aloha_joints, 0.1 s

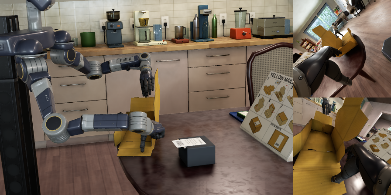R joints 48 52 -61 59 102 -77 -65, 545 -189 785, -6 43 -90, 46 82 36, 66, tips 20 -11 122, 15 96 126, 6 44 74, -10 40 66, -21 39 60. L joints 67 66 -69 66 115 -94 -90, 478 315 862, 11 -30 -95, -4 95 -31, 96, tips 16 12 123, 21 -104 125, 4 -106 125, -12 -107 121, -28 -104 102. Torso joints 485. Base. Camera 701 -1775 1368, -10 97 -24, 99 9 -4
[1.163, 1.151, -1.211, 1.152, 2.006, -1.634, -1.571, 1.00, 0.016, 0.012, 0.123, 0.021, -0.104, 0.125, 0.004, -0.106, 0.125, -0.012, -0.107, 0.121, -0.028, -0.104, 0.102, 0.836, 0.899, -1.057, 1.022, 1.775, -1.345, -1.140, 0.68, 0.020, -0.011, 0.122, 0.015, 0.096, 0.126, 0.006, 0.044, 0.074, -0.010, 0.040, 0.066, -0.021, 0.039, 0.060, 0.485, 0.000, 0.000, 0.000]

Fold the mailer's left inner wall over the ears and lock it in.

[1.143, 1.114, -1.209, 1.126, 2.014, -1.635, -1.599, 0.86, 0.015, -0.002, 0.125, 0.021, -0.095, 0.126, 0.004, -0.096, 0.126, -0.012, -0.097, 0.121, -0.027, -0.098, 0.106, 0.824, 0.869, -1.041, 0.976, 1.802, -1.346, -1.222, 0.53, 0.007, -0.007, 0.123, 0.015, 0.096, 0.126, 0.006, 0.044, 0.074, -0.010, 0.040, 0.066, -0.021, 0.039, 0.060, 0.484, 0.000, 0.000, 0.000]
